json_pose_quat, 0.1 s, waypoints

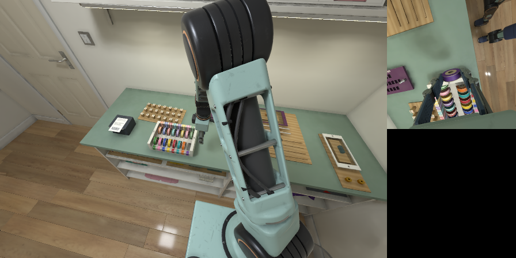R 443 196 944, 9 0 -100, -100 -1 -9, 52. Base. Camera -6 151 1564, 62 13 -78, 20 -98 0
{"arm": {"position": [0.443, 0.196, 0.944], "rotation": [0.030, -0.710, 0.702, -0.031], "gripper": 0.052}, "base": [0.000, 0.000, 0.000]}

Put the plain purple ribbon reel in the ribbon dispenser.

{"arm": {"position": [0.431, 0.254, 0.937], "rotation": [0.029, -0.711, 0.703, -0.024], "gripper": 0.042}}
